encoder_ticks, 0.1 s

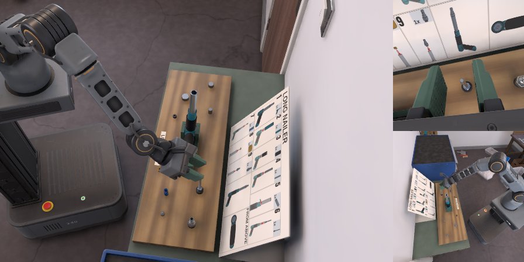R joints 53 48 89 -74 -23 -125, 507 -473 162, 73 -34 -59, -43 -90 0, 34. Torso joints 484. Camera 356 -950 1132, 16 52 -84, 97 -26 2
2649,2589,3060,1209,1788,629,34,484

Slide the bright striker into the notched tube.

2647,2610,3050,1234,1786,603,24,484
